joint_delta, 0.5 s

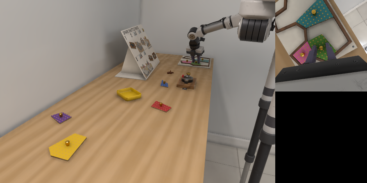R joints 94 97 -113 85 71 -71 -80, 550 -558 829, -9 -43 -90, -98 21 0, 30. Torso joints 651. Base. Camera 259 989 1217, 40 -83 -39, -90 -44 2

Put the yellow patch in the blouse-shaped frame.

R524573540594545469497500 B500500500
